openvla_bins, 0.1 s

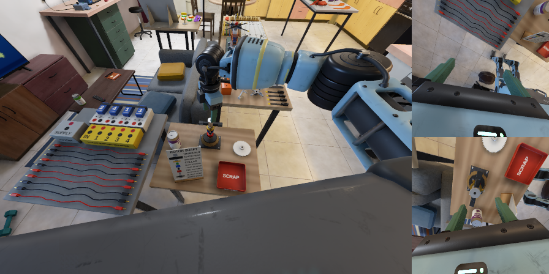R 15 -98 565, 0 58 82, 38 75 -54, 65. L -458 29 154, 0 58 82, 99 -13 10, 110. Base. Head -9 55. Camera 652, 0 -57 -82

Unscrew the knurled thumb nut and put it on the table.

129 127 130 128 146 153 141 128 128 128 128 128 128 255 128 128 128 128 128
